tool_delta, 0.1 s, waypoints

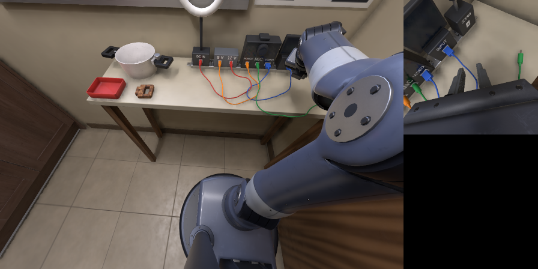R 379 345 479, 43 74 51, 76 0 -65, 27. Base. Camera 1228, 0 86 51, 100 0 0

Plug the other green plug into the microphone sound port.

R501558506483501518500 B500500500
